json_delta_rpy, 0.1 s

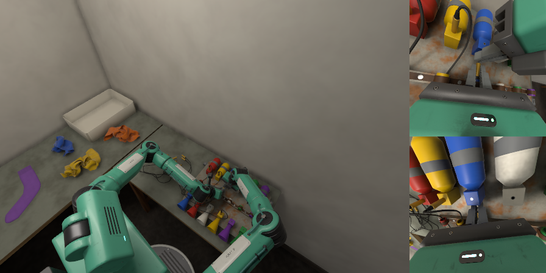R 666 0 31, -4 31 -95, 14 -94 -32, 4. L 629 0 34, 72 -13 -68, 13 -94 32, 10. Base. Camera 154 -285 1145, 48 44 -76, 69 -73 1

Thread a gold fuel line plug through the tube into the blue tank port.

{"right": {"grip": 0.16}, "left": {"grip": 0.00}}
